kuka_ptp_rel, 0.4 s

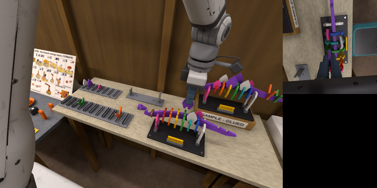R joints 25 21 109 0 50 65, 498 -203 176, -1 0 -100, -100 0 1, 4. Torso joints 505. Base. Camera 109 -178 471, 74 29 -61, 37 -93 1

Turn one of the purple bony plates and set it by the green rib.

PTP_REL {A1 0.24, A2 1.00, A3 0.31, A4 0.74, A5 -0.94, A6 -0.72}
GRIP(0.0)
